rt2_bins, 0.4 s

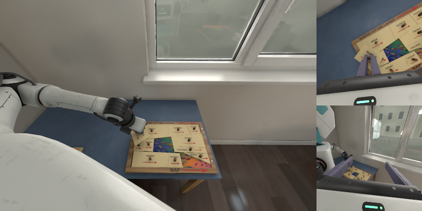R 254 -394 523, 58 80 -13, 80 -59 -8, 128. L 366 256 91, 30 3 -95, 9 -100 0, 12. Base. Head 26 46. Camera 142 36 587, 62 31 -72, 44 -90 0

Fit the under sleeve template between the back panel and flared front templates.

0 128 128 128 128 128 128 0 136 102 127 128 128 187 254 128 128 128 128 128
